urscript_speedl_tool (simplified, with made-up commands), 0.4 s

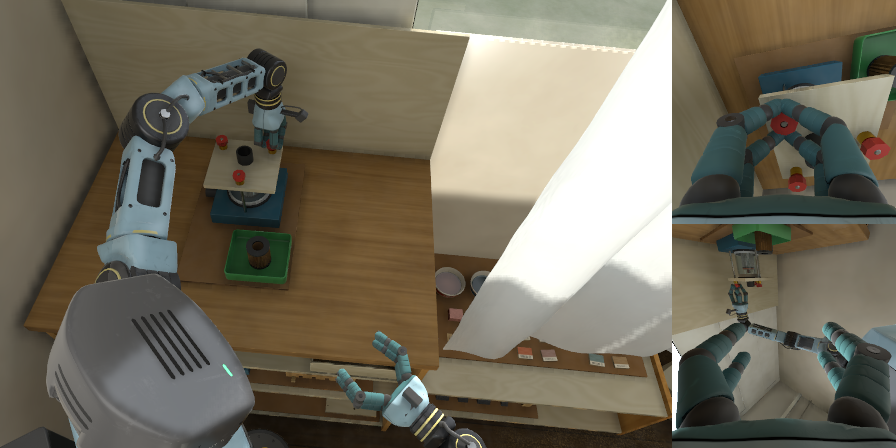R 93 832 275, -71 0 70, -70 0 -71, 80, tips 19 -48 131, 19 48 131, -19 48 131, -19 -48 131. L -114 852 822, 0 100 0, -24 0 -97, 0, tips 19 2 128, 19 -6 130, -19 -5 130, -19 6 130. Base. Camera 1052, 4 82 57, 100 -5 0

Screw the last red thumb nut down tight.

right: speedl(in_tool([0.000, 0.000, 0.000, 0.00, 0.00, 0.00]), a=5)
right: rq_move(72)
right: set_thumb([0.000, 0.000, 0.000])
right: set_index([0.000, 0.000, 0.000])
right: set_middle([0.000, 0.000, 0.000])
right: set_ring([0.000, 0.000, 0.000])
left: speedl(in_tool([0.000, 0.000, 0.000, 0.00, 0.01, 2.16]), a=5)
left: rq_move(255)
left: set_thumb([0.000, 0.000, 0.000])
left: set_index([0.000, 0.000, 0.000])
left: set_middle([0.000, 0.000, 0.000])
left: set_ring([0.000, 0.000, 0.000])
set_base([0.000, 0.000, 0.000])
